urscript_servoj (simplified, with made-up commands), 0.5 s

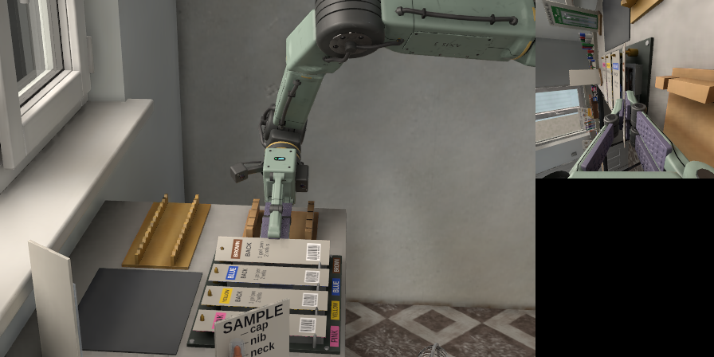R joints -30 102 133 100 98 110 -78, 654 161 37, -19 89 -41, 9 -40 -91, 1. Torso joints 576. Base. Camera 314 1298 633, 27 -88 -39, -96 -30 0
servoj([-0.5254, 1.7765, 2.3272, 1.7451, 1.7187, 1.9211, -1.3635])
rq_move(253)
set_torso([0.576])
set_base([0.000, 0.000, 0.0000])

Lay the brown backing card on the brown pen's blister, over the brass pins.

servoj([-0.7175, 1.8470, 2.1886, 1.8658, 1.7037, 1.7096, -1.2957])
rq_move(240)
